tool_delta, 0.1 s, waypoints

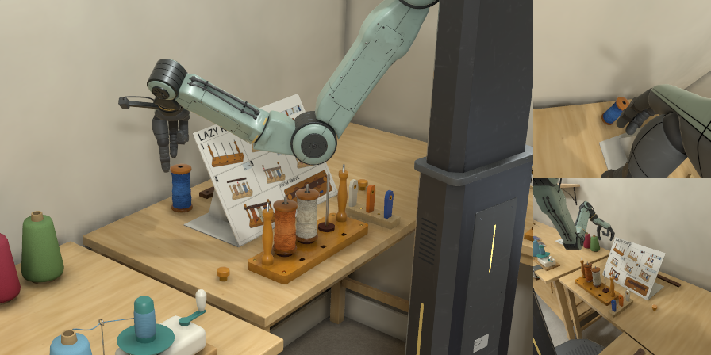R -230 777 1936, 0 100 1, -1 -1 100, 68, tips 19 12 149, 30 100 150, 9 100 150, -14 49 80. Base. Camera 1013, 0 39 92, 100 -1 0

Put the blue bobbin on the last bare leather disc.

R512550495500501501501t500499500i500500500m500500500r500500499 B500500500
